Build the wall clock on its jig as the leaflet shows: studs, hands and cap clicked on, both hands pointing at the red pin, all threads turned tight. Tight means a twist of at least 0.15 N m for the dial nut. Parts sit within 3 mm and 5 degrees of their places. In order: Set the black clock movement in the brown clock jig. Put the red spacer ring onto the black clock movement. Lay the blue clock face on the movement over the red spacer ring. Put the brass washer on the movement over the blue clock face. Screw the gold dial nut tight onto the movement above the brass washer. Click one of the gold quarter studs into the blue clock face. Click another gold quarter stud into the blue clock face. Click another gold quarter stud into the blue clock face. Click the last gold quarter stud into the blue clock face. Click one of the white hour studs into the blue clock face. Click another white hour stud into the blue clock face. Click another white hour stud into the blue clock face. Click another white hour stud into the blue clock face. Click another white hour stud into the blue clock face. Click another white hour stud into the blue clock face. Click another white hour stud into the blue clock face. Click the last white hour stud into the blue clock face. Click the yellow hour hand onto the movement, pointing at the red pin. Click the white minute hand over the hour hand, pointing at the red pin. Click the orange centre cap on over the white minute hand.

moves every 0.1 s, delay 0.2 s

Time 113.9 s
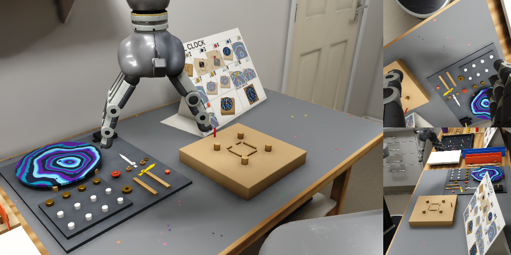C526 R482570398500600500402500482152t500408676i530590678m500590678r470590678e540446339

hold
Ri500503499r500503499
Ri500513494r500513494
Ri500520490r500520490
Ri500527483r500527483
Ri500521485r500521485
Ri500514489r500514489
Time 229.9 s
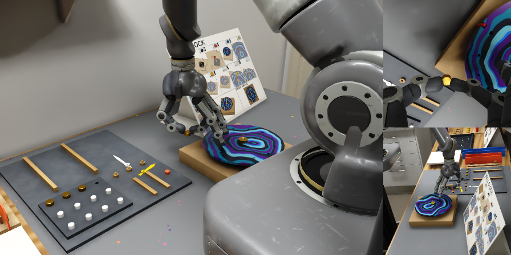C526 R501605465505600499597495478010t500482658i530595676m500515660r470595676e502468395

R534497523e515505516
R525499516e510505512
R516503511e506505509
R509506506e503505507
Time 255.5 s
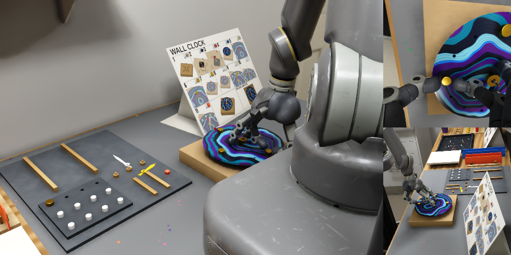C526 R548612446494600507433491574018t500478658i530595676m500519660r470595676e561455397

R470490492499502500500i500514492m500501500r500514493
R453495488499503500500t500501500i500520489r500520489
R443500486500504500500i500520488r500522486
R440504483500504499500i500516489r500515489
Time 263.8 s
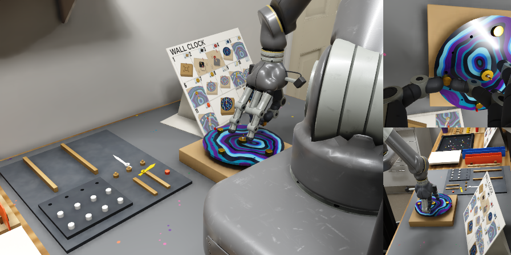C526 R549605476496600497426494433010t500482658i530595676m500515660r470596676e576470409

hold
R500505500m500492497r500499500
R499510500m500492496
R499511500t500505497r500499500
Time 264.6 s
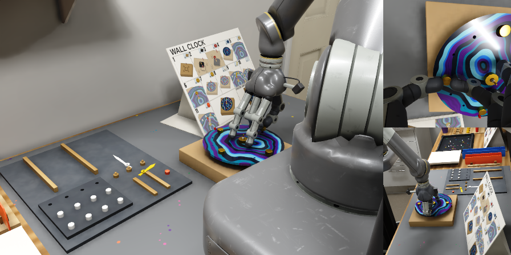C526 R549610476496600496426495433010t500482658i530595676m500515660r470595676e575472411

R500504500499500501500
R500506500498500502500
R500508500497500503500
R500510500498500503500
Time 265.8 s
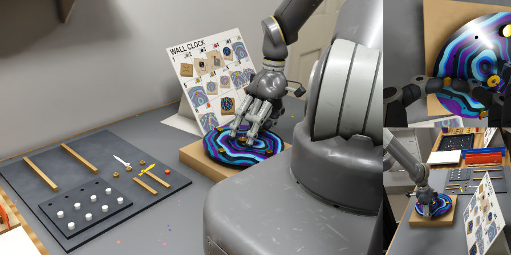C526 R549612476491599492427489433010t500482657i530596676m500516659r470595676e579476413

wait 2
Rt500503499m500496498
Rt500499500i500499500m500499500
R500501500501500499500t500498500i500499500m500502500
Rt500497500i500500501m500503500
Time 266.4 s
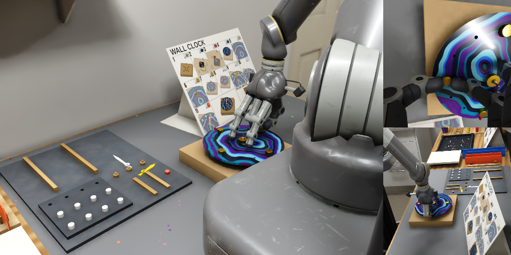C526 R549612476492599493427490433010t500482658i530596676m500515660r470595676e578475413

Rt500497500i500500501m500504500
hold
Ri500500499
Rt500499500i500499500
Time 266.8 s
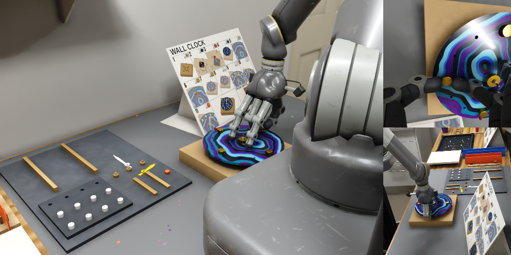C526 R549612476493600493427490433017t500479658i530597676m500519660r470596676e578475413

R500497500
R500491500
R494483495501501499500i500504498r500505498
R484475488501503499500i500516491r500516491
R471477480500504499500t500501500i500528482m500498499r500528482
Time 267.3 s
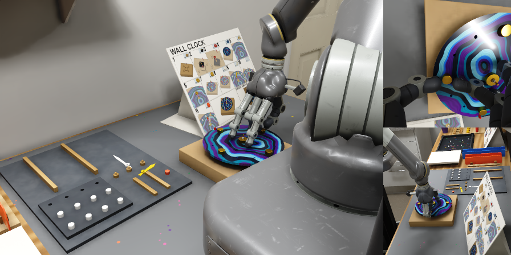C526 R549610476493600494427491433018t500478658i530596676m500519660r470595676e577474412

R458489471500506500500t500503499i500519487m500495498r500519487
R451501467500507500500t500501500i500513490m500499499r500513490
R449507465500507499500t500503499i500503497m500497499r500502498
R449509465500507499500t500500501i500506495m500500501r500504497
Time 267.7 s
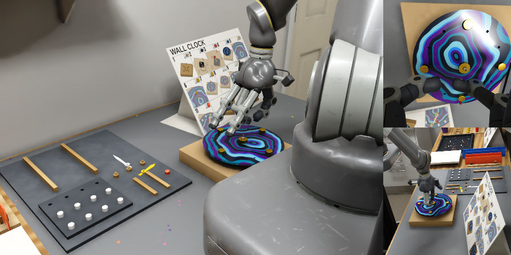C526 R534602466493600496421492439014t500479657i530619662m500516659r470620661e567463405

R450510464500507500500t500502499i500503498m500497499r500499501
R450510464500507500500t500500501i500505496m500501501r500502498
R450510465500508500500
R450510465500507500500r500502498
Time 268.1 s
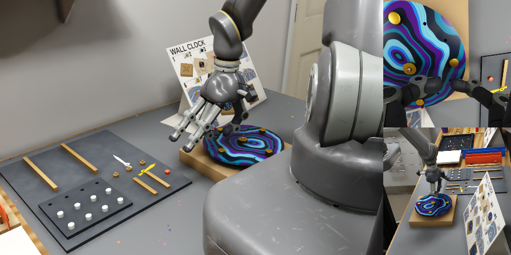C526 R512606450494600497415493448011t500481657i530622659m500515659r470623659e552460404

R450510465500507500500
R449509465500507500500
R449510464500507500500
R451510465500507500500
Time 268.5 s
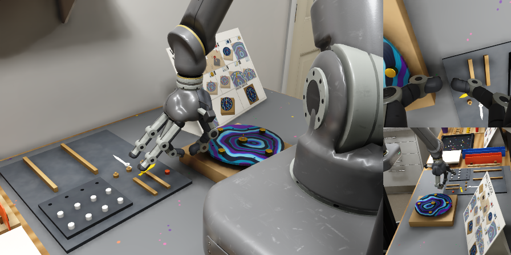C526 R492610437495600497410494457013t500480658i530623658m500516660r470624657e539460403

R452509466500507500500
R458508471500506500500
R467506476500505500500
R476504483500503501500
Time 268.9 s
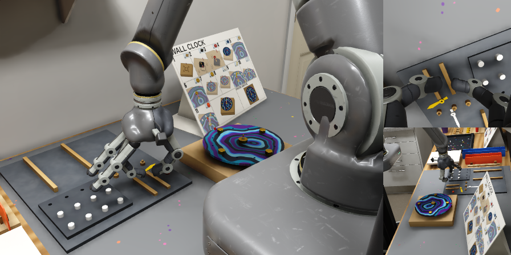C526 R468615420495600498405495468013t500480658i530623658m500516660r470624657e517462399

R484503489500502501500
R491502494
R495501497
R498500498500500500500
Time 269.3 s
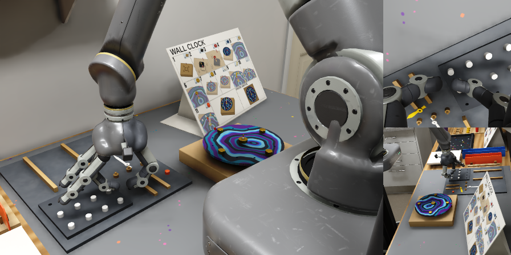C526 R459617414495600498404495473013t500480658i530623658m500516660r470624657e511464397

hold
hold
hold
R500506501
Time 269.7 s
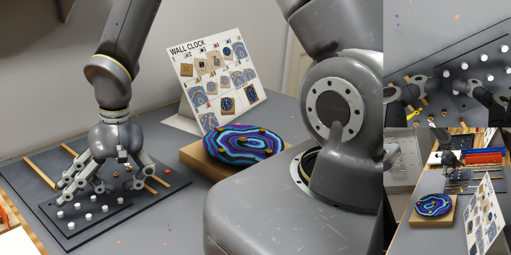C526 R458617413495600498404495473013t500480658i530623658m500516660r470624657e509464396

R499512501
R499514500
R500513500
R500509501
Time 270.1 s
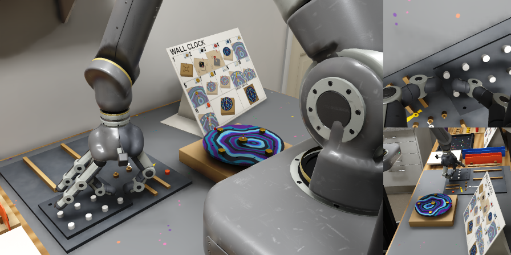C526 R457620413495600498404495473013t500480658i530623658m500516660r470624657e508466397

R500505500
hold
hold
hold
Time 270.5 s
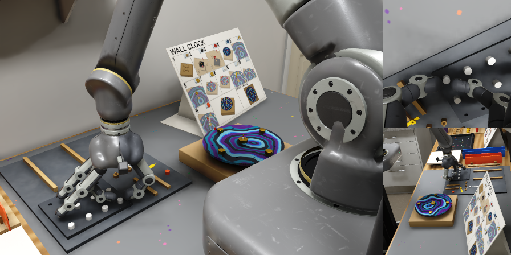C526 R457624413495600498404495473013t500480658i530623658m500516660r470624657e506468399

Rt500506499m500495500
hold
Rt500505500m500495500
Rt500501500m500499500
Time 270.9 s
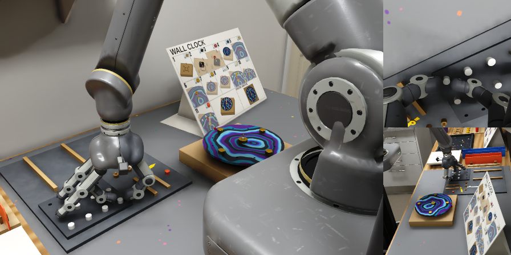C526 R457624413495600498404495473008t500483658i530623658m500514660r470624657e505468399

Rt500500499i500501499m500497498r500499501
Rt500501498i500497502m500495497r500493506
Ri500494505
Rt500503498i500493505m500494497r500492506
Ri500495504r500492506
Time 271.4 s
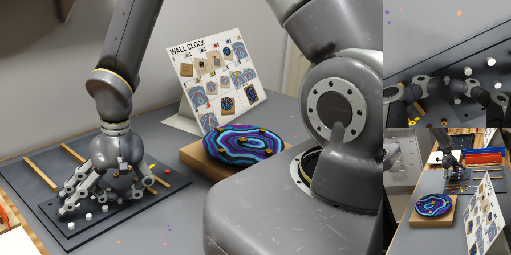C526 R457624413495600498404495473006t500484658i530619662m500512660r470621660e506468399

Ri500496503r500492506
Ri500498501m500495498r500492505
Ri500498501r500492505
Rt500504498r500492505
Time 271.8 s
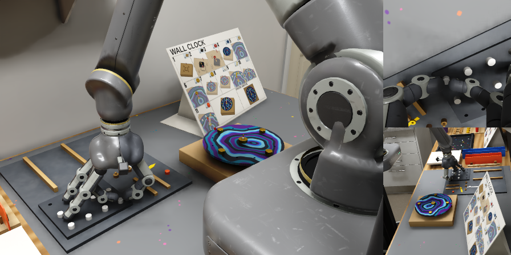C526 R457624413495600498404495473005t500484658i530610669m500512660r470611667e506468399

R500498500i500495503r500492505
R500497500i500494503r500492504
R500494500
R500489500i500495502m500494497r500496502
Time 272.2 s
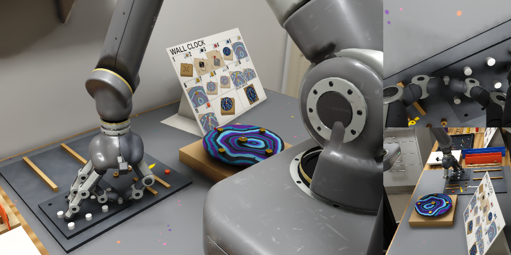C526 R457623413495600498404495473005t500484658i530606671m500512660r470602673e506468398

R505482504i500494503r500496502
R513474511500499500500
R524473521500497500500i500494502
R536479531500495500500
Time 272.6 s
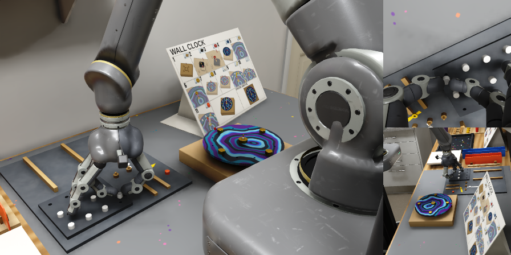C526 R459617414495600499404495473005t500484658i530599674m500512660r470596676e512463397

R544488537499494500500
R547494539499494500500
R547497539500494500500
R546497539500494500500
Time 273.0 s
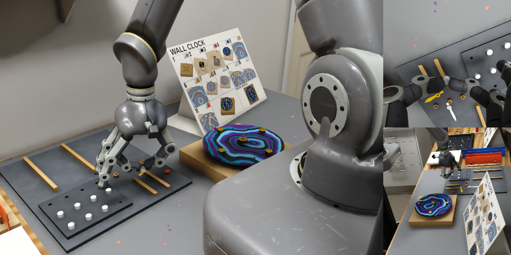C526 R472609426495600498406495467005t500484658i530594676m500512660r470595676e525459399

R546497539500494499500
R546498539500494499500
R546498539500494500500
R547498539500494500500
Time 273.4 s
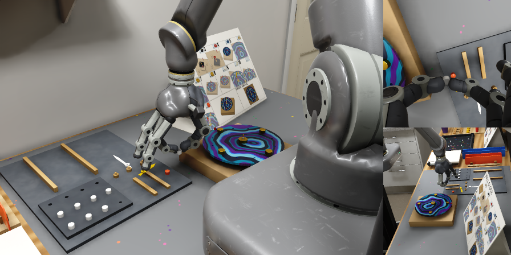C526 R493608443495600497410494458005t500484658i530594676m500512660r470595676e540460404

R547498539501495499500
R546498539501495499500
R545497538500494500500
R544498536500494500500
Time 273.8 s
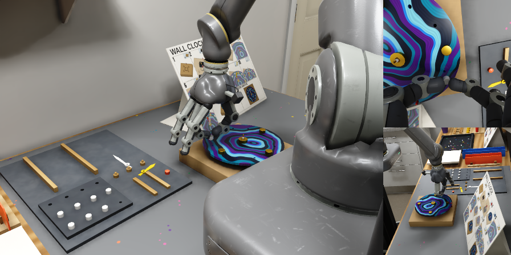C526 R514607460495600497414494450005t500484658i530594676m500512660r470595676e554464408

R538498532501495499500
R529498525501496499500e517511506
R520499518
R514499512500499500500
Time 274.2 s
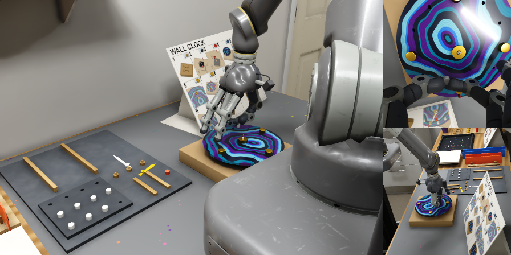C526 R534606477496600497419495441005t500484658i530594676m500512660r470595676e567471413

R508500507500499500500
R503500504
R502500502501500499500
hold
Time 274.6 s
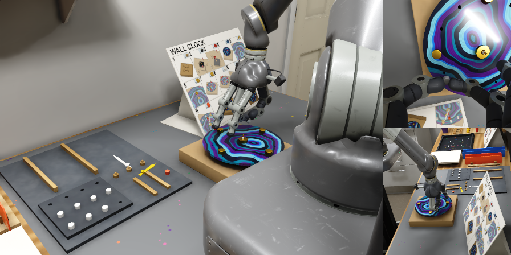C526 R539606481495600496420494440005t500484658i530594676m500512660r470595676e569473414

hold
hold
R499505500t500505498i500501500m500493497
R499509499m500493496
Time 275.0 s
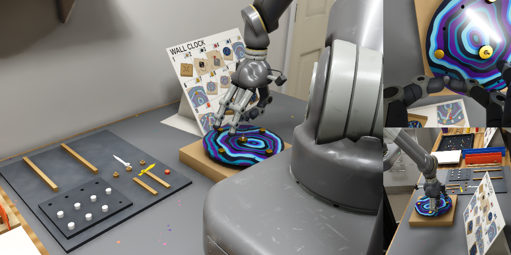C526 R540606482496600497420495440005t500484658i530594676m500512660r470595676e569473414

R499510499m500492496
R499508500t500505497
R500506500
R500504500
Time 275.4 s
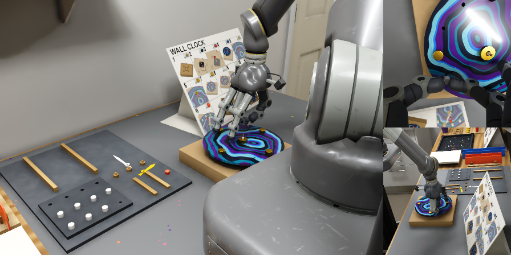C526 R539609482496600497420495440005t500484658i530595676m500512660r470595676e569475415

R500503500500500501500
R501504500499500501500
R501506500498500502500
R500508500497500504500
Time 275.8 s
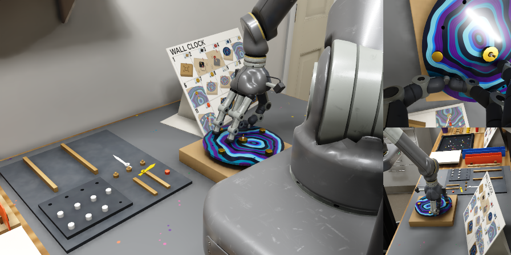C526 R540611482495600497420494440005t500484658i530595676m500512660r470595676e570476416

R500510500498500503500
R500512500499500501500
R500511499
hold
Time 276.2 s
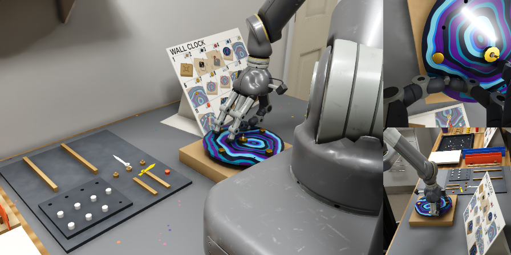C526 R540612482491599494421489440006t500484657i530596676m500513660r470596676e572478417

R499506499
R499503499501500498500
R499501499501500497500
R499499499501500497500
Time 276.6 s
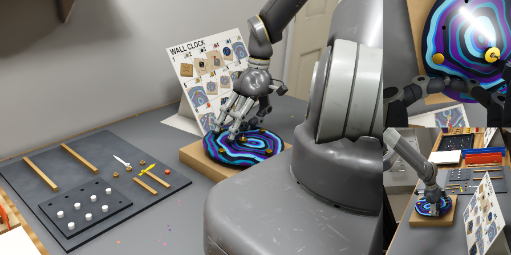C526 R540612482490599493421488440006t500484657i530596675m500513659r470596676e573478417

hold
hold
Rt500504498m500494497r500499500
Rt500501499m500498499
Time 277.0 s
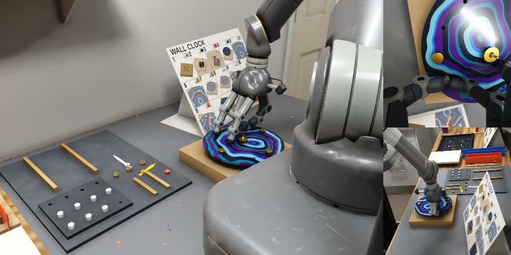C526 R540612482492600494420490440005t500484658i530596676m500512660r470596676e571478417

Rt500499500m500501500r500501500
Rt500498500m500502500r500500501
Rt500496500m500504500
Rr500499500
Rt500498500r500500499
R500501500
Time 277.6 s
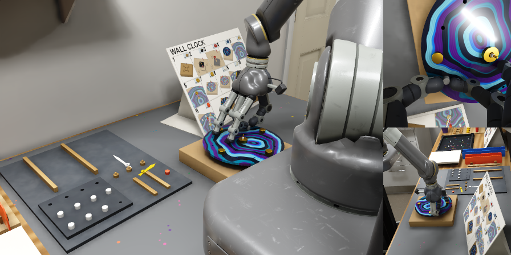C526 R540612482492600494420490440010t500481658i530596676m500515660r470596676e571477417

R500500500r500499500
R500495500
R497490498r500498501
R485489490501501499500i500508496m500501500r500508497
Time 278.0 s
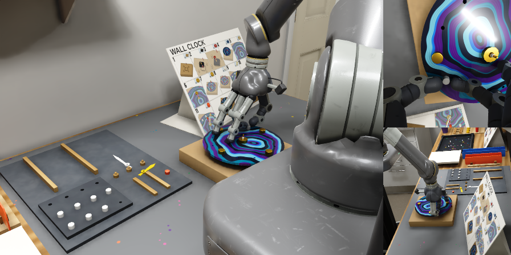C526 R539612482493600494420490440013t500480658i530596676m500516660r470596675e571477417

R471491480501503499500t500501500i500516491r500515492
R458496473500505500500i500517490r500517490
R453500469500506500500i500516490r500518487
R451503467500506499500i500512492r500514489
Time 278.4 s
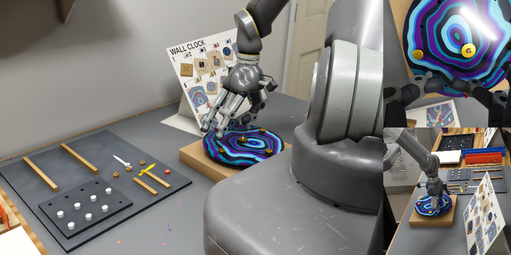C526 R531607476493600495418492443013t500480658i530606670m500517660r470606671e567472414

R450504466500506499500i500510492r500510492
R449505466500506500500i500507494
R450504467500505500500r500503498
R451504467500505500500
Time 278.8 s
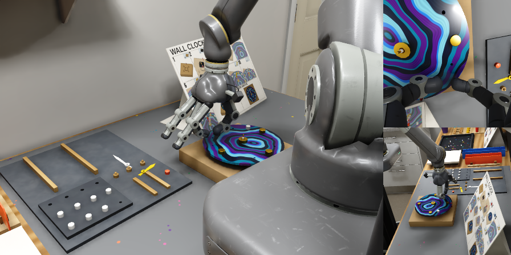C526 R506609460494600496413493452013t500481658i530622659m500517660r470623658e551466411

R451504467500506500500
R451504467500506500500
R451504467500505500500
R450504467500505500500
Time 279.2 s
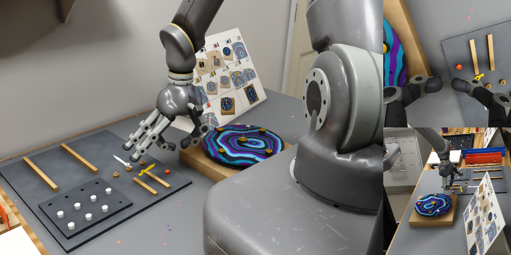C526 R484611445494600497409494460013t500481658i530624657m500517660r470625657e535465408

R450504467500506500500
R453505468500506500500
R457505471501505500500
R465505476501504500500
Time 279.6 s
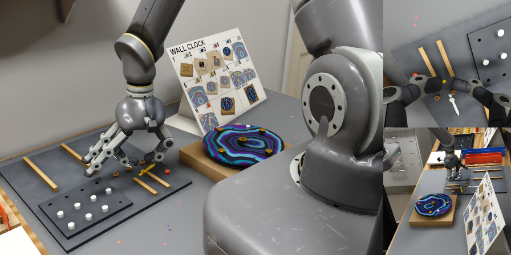C526 R463613431495600498405494469013t500481658i530624657m500517660r470625657e519465404

R474506482500503500500
R483506489
R490505494
R495504497
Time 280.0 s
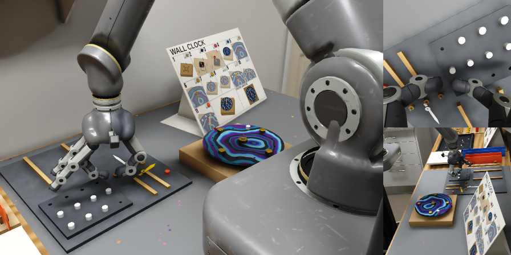C526 R451615423495600499404495473013t500481658i530624657m500517660r470625657e510467400

R498503499
R500502500500501500500
hold
hold
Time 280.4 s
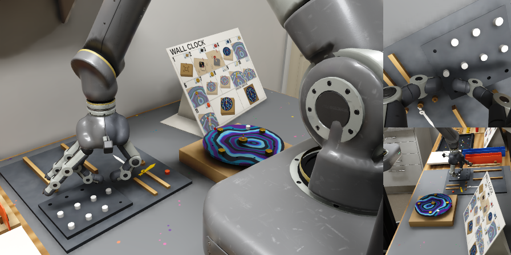C526 R449617422495600499404495473013t500481658i530624657m500517660r470625657e507469400

R500505500
R499512500
R499514500
R499512500
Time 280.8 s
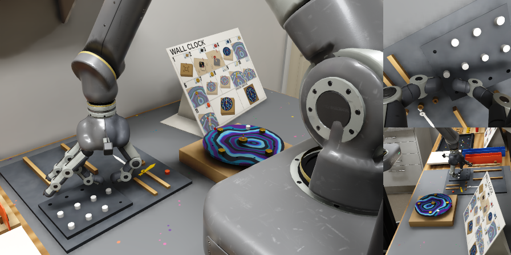C526 R449620422495600498404495474013t500481658i530624657m500517660r470625657e505471401

R501508500
R501505500
hold
R500500500
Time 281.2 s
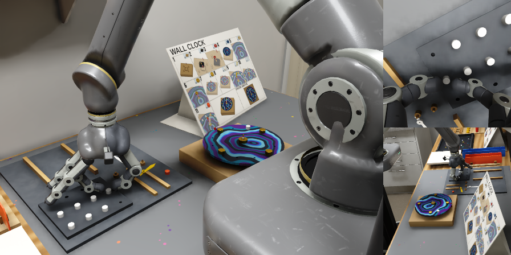C526 R449624422495600498404495474013t500481658i530624657m500517660r470625657e504473402

hold
Rt500505500m500495500
hold
Rm500495500
Rt500504500m500495500
Rt500500499i500499501m500497498
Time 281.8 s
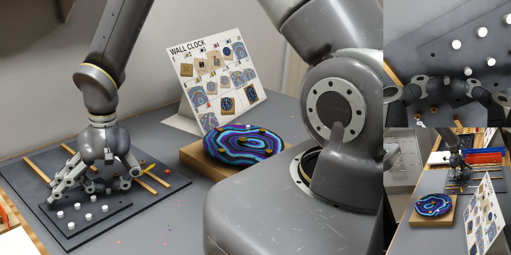C526 R449624422495600499404495474007t500484658i530624657m500514660r470625657e504473402

Rt500502498i500494505m500494496r500496503
Ri500493506r500491507
Rt500504498i500492506m500494497
Ri500492506r500492506
